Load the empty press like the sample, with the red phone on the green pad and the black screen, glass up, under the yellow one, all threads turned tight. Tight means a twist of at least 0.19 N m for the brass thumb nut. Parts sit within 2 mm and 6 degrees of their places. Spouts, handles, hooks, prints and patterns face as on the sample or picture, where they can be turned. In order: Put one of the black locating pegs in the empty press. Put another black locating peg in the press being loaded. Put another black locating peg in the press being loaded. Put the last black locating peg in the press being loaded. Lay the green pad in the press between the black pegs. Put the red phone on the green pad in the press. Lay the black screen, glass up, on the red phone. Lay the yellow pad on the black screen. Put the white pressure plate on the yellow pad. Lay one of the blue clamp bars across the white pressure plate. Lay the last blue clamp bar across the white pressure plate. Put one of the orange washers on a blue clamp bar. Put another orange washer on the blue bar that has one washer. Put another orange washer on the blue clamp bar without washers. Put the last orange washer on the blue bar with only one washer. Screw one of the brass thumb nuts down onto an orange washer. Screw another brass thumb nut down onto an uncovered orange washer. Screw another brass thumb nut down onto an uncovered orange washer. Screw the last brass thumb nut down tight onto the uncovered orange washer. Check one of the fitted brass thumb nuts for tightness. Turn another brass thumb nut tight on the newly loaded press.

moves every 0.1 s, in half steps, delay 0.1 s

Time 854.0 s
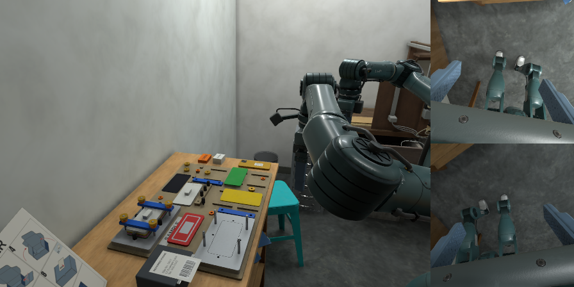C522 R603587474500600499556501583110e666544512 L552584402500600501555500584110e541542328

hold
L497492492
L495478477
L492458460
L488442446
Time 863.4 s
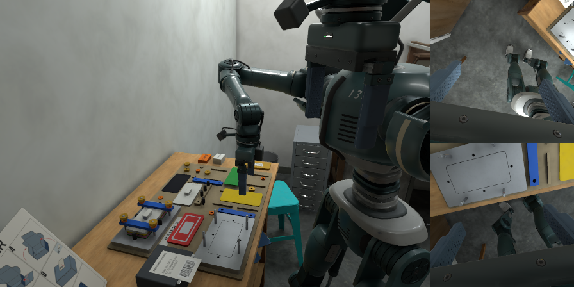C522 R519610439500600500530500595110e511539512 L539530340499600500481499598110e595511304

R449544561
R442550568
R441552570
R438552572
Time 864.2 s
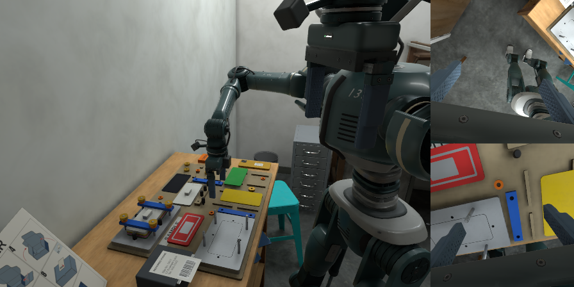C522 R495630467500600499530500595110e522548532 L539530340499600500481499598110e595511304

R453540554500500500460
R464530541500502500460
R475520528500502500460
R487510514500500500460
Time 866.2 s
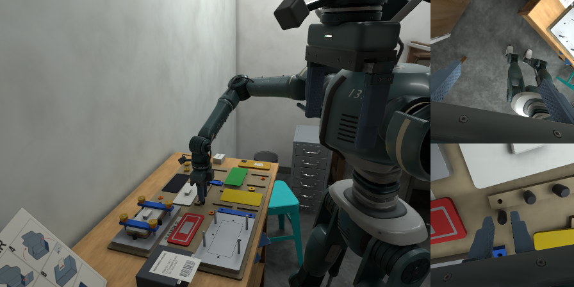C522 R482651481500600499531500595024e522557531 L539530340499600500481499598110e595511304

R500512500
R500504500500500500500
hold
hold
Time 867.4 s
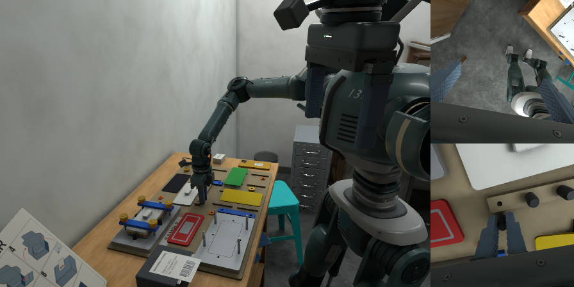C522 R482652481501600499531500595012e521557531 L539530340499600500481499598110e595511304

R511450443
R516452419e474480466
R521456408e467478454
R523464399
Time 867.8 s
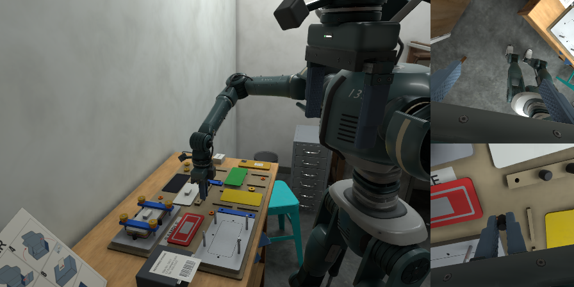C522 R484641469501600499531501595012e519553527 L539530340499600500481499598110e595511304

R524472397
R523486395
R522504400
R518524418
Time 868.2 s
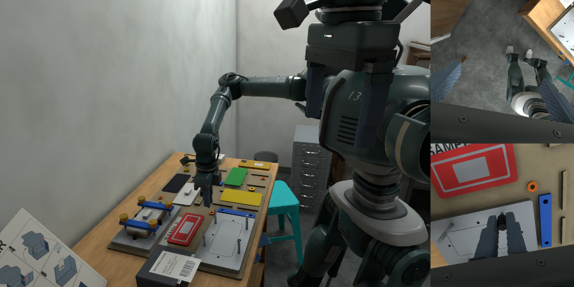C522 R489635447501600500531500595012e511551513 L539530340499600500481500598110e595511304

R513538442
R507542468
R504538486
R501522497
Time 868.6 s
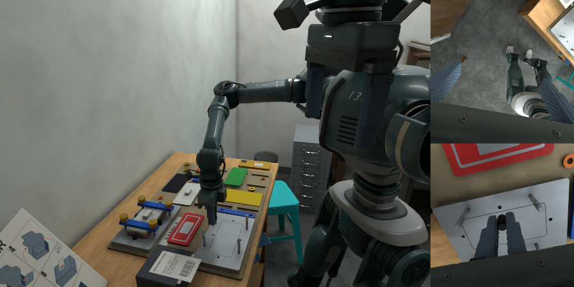C522 R492642434501600500531500595012e507557501 L539530340499600500481499598110e595511304

hold
hold
R497510499
R497520499
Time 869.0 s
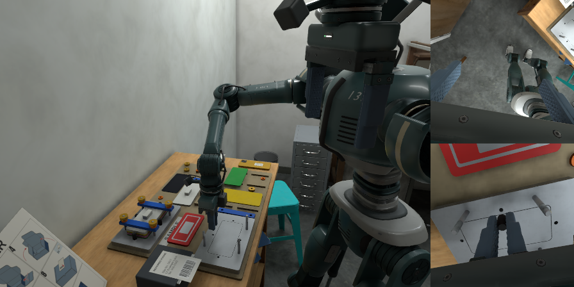C522 R493645434501600499531500595012e507558500 L539530340499600500481499598110e595511304

R499522498
R500518500
R500516500
R500514500
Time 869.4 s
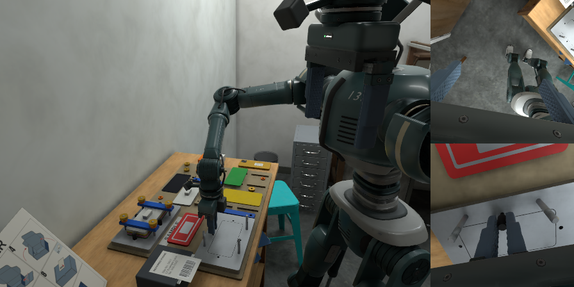C522 R492649433501600499531500595012e507561499 L539530340499600500481499598110e595511304

hold
hold
hold
R500510500
R500516500
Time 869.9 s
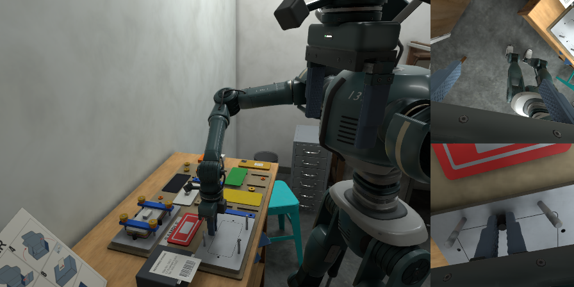C522 R492650433501600499531500595012e508562499 L539530340499600500481499598110e595511304

R502518499
R502516499
hold
hold
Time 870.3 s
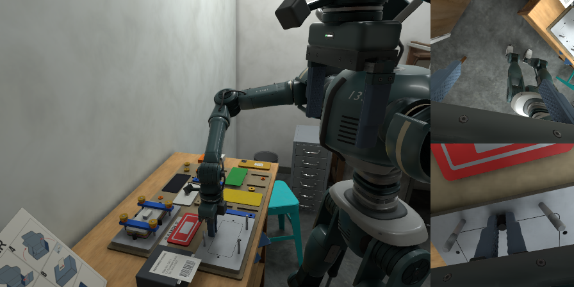C522 R492652433501600500531500595012e508563498 L539530340499600500481499598110e595511304

hold
R500510500
R500506500
R500502500
R500500500500500500510
R500498500500500500509
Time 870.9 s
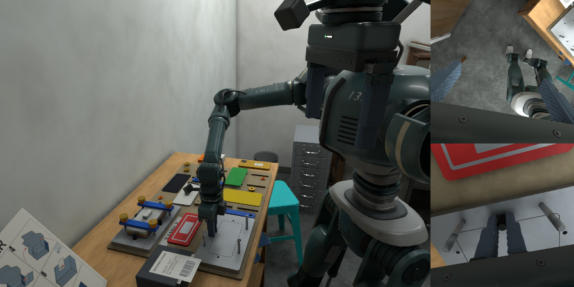C522 R492652433501600499531500595012e508563498 L539530340499600500481499598110e595511304

hold
hold
R500496500
R500478500
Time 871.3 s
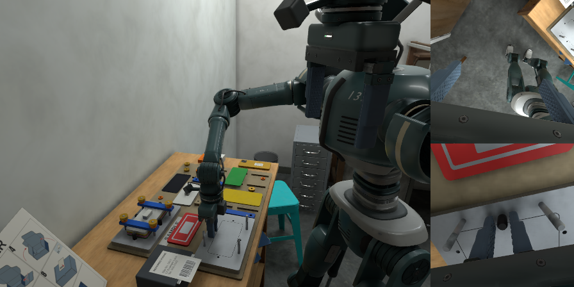C522 R492651433501600499531500595021e508562498 L539530340499600500481499598110e595511304

R499456503
R496436514
R493426529
R487432554
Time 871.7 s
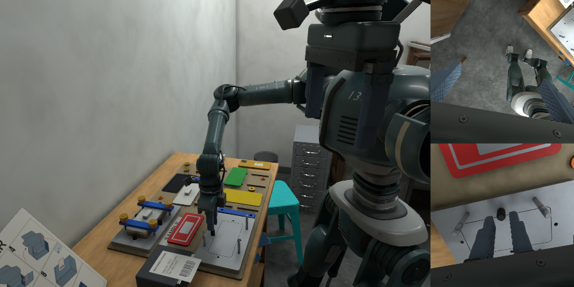C522 R492641435501600499531500595021e508555504 L539530340499600500481499598110e595511304

R483450576
R480472594
R478490602
R478504607e540490574
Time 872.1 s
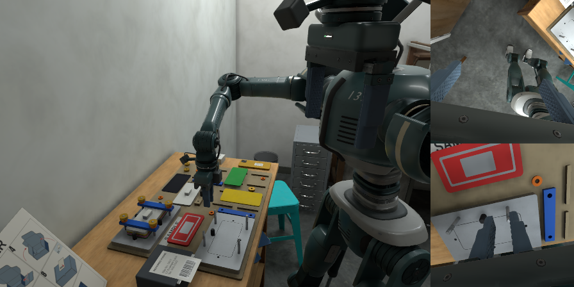C522 R489632450501600499531501595021e512551516 L539530340499600500481499598110e595511304

R478514607
R479522604
R479526601
R481526591
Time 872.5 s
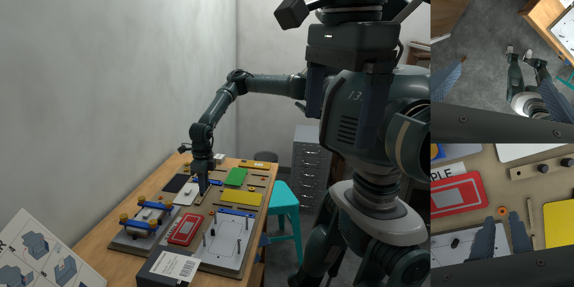C522 R484634473501600499531501595021e521551531 L539530340499600500481499598110e595511304

R484526581
R486520561
R490514540
R496508521
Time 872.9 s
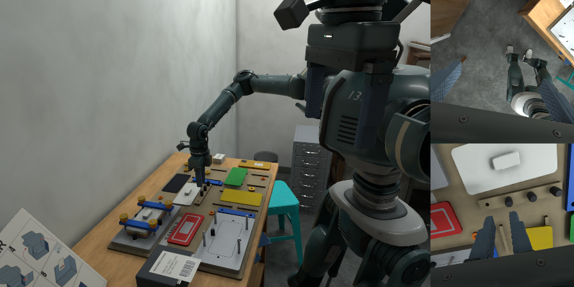C522 R480639490501600499531501595021e528553538 L539530340499600500481499598110e595511304

hold
hold
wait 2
R502516499
R502534499
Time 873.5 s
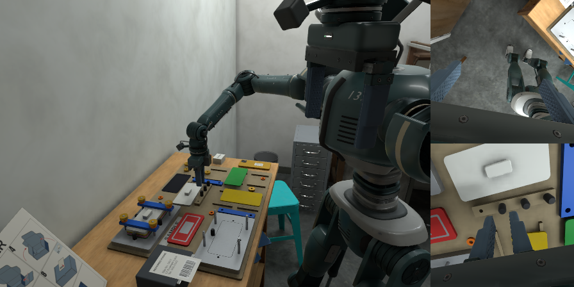C522 R480640492501600499531501595021e528553539 L539530340499600500481499598110e595511304

R502546499
R500544500e488510486
R500536500
R499526498
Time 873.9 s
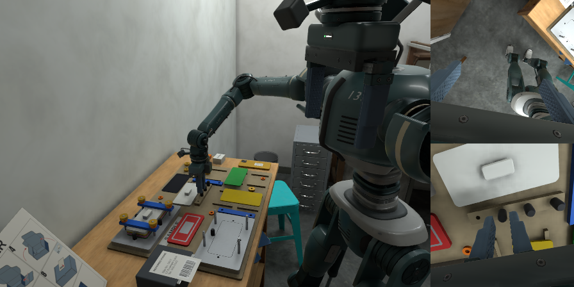C522 R480649492501600499531500595021e526556537 L539530340499600500481499598110e595511304

R502516499
hold
hold
R500500500500500500479
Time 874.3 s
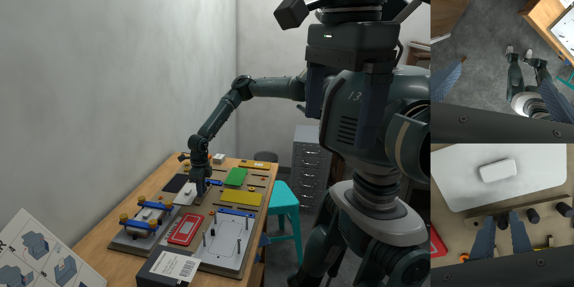C522 R480652492501600499531500595021e525557536 L539530340499600500481499598110e595511304

hold
hold
hold
R500498500
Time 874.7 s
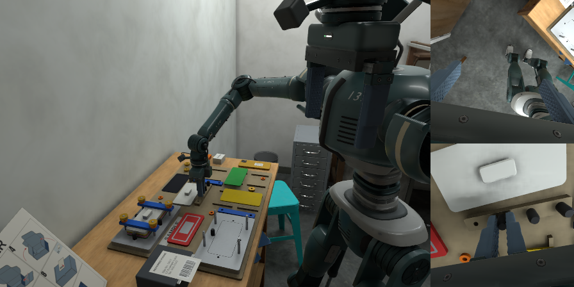C522 R480652492501600499531500595012e525557536 L539530340499600500481499598110e595511304

R502480499
R502460495
R504448475
R509446451
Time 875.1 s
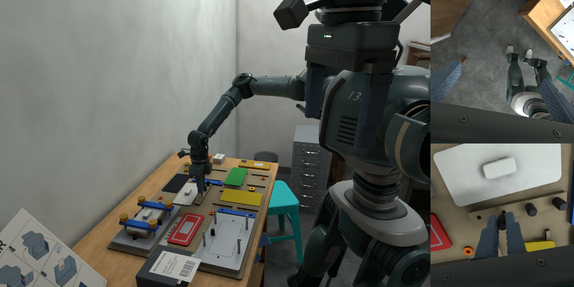C522 R480647491501600499531501595012e526555537 L539530340499600500481499598110e595511304

R512454424
R517464408500500500500
R520476401
R520484397e458494443
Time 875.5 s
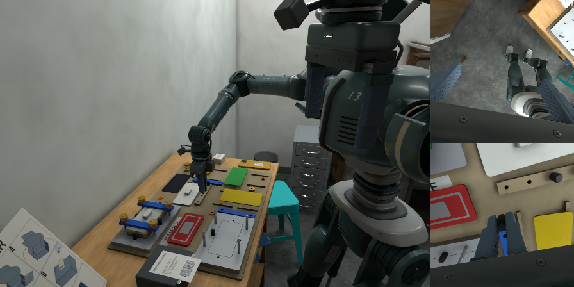C522 R483638474501600499531500595012e522552533 L539530340499600500481499598110e595511304

R521492396e457498432
R521496399e460502429
R521500396e463504427
R520502397
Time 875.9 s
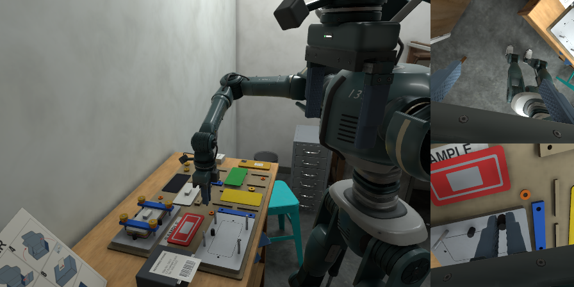C522 R488636452501600500531500595012e513552519 L539531340499600500481499598110e595511304

R518502398
R520508397
R521514399
R521516399
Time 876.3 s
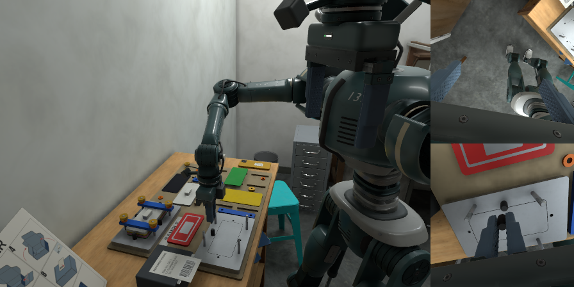C522 R493638427501600500531500595012e506556496 L539530340499600500481500598110e594512304

R518520409
R515522425
R510524448
R505522472
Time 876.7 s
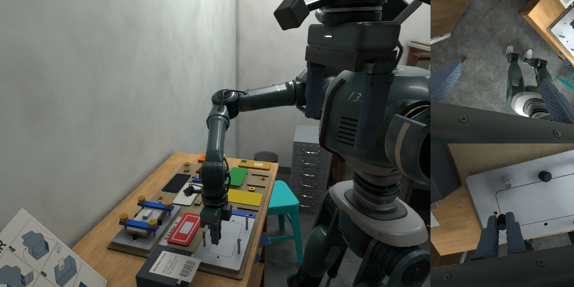C522 R496642412502600500531500595012e506559483 L539530340499600500481500598110e594512304

R503516489498500501500
R501506497
hold
hold
R501510502 Le502492496
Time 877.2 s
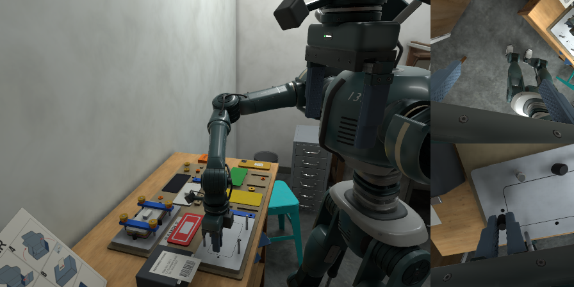C522 R496644409501600499531501595012e506562479 L539530340499600500481499598110e594512304

R501522502
R502524499
R500520500
R500514500
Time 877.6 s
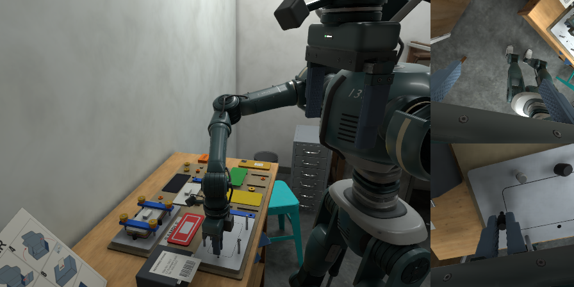C522 R497648410501600499531500595012e507563478 L539530340499600500481499598110e595511304

R500514500
R500510500
hold
hold
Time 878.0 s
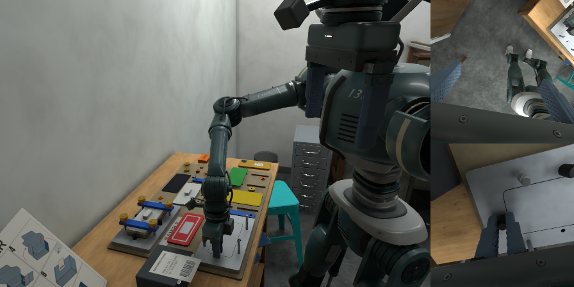C522 R496650409501600499531501595012e507565477 L539530340499600500481499598110e595511304

hold
R500510500
R500516500
R500518500
R500516500
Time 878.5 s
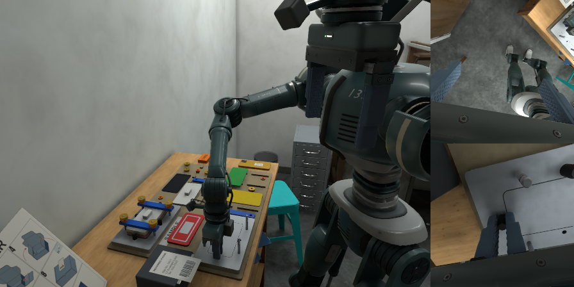C522 R496651409501600499531501595012e507565477 L539530340499600500481499598110e595511304

R500518500
hold
hold
R501512502
R501506502
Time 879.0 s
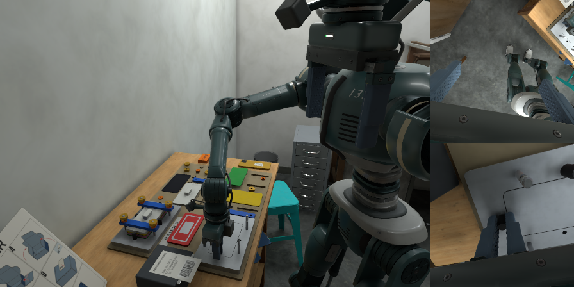C522 R496651409501600499531501595012e507565477 L539530340499600500481499598110e595511304

R500502500
R500498500500500500510
R500498500500500500509
hold
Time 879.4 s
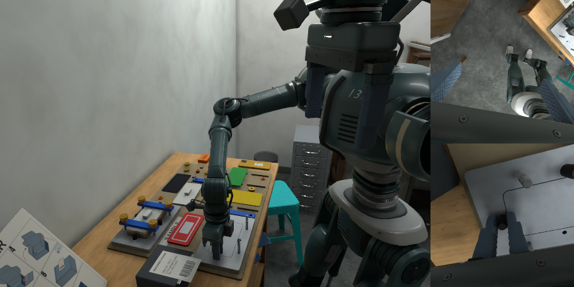C522 R496651409501600499531500595020e507565477 L539530340499600500481499598110e595511304

hold
R500496500
R501476502500502500500
R499456507500506500503
R494446526500512500500
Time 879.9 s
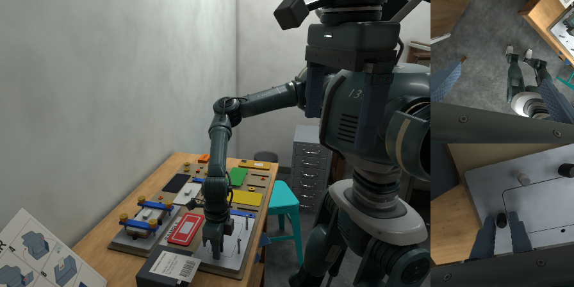C522 R497649410501600499532501595021e507564478 L539530340499600500481499598110e595511304

R490448552500518500500
R488458580500522500500
R486470600502524499500
R484480610502524499500
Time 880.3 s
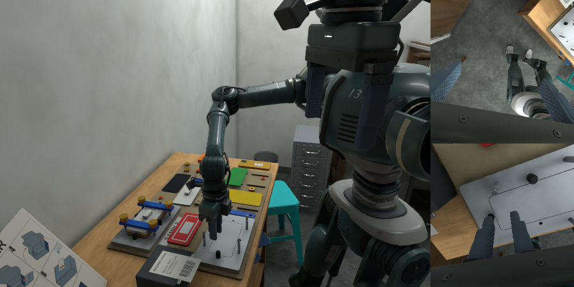C522 R495638420501600499543501590024e506557490 L539530340499600500481499598110e595511304

R484490610500522500500
R484496613500522500500e528484594
R485500615502524499500e534486589
R485504612502524499500e540488587
